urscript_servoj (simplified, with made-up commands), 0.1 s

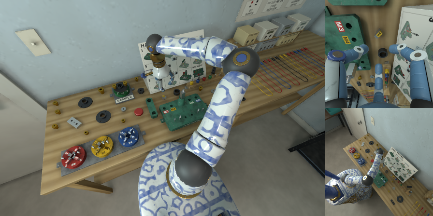R joints 59 54 84 101 -63 84 71, 508 -88 125, 0 -17 -99, 84 -54 9, 49, tips 0 -32 146, 28 16 146, -28 16 147. Torso joints 523. Base. Head -22 55. Camera 7 124 676, 53 -21 -82, -37 -93 0
servoj([1.0247, 0.9411, 1.4631, 1.7710, -1.0955, 1.4702, 1.2431])
rq_move(168)
set_thumb([0.000, -0.032, 0.146])
set_index([0.028, 0.016, 0.146])
set_middle([-0.028, 0.016, 0.147])
set_torso([0.523])
set_base([0.000, 0.000, 0.0000])
set_head([-0.3823, 0.9594])

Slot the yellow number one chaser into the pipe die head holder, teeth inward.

servoj([0.9391, 0.9037, 1.3543, 1.7017, -1.0284, 1.4990, 1.5884])
set_thumb([0.000, -0.033, 0.146])
